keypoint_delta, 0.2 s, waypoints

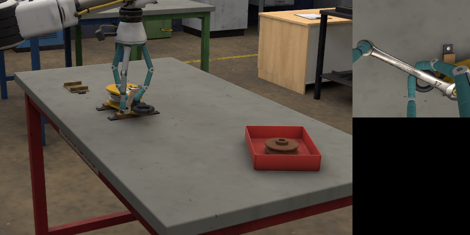R -118 427 1467, -2 100 -1, 14 1 99, 65, tips 0 -86 201, 13 7 199, -13 8 199. Base. Camera 516, 0 31 95, 100 -1 0

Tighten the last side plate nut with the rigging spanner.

R497500501500500516498500485t498503501i492499498m512497496 B500500500
